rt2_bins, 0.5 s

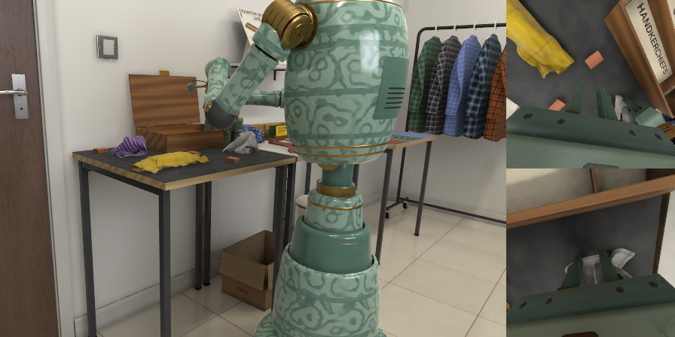R 548 -63 816, 4 0 -100, 3 -100 0, 31. L 485 117 920, 24 0 -97, 62 -77 15, 24. Base. Camera -597 1108 1094, 64 -74 -22, -75 -66 4

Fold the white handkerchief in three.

0 128 128 123 128 128 128 184 128 128 128 128 128 128 200 128 128 128
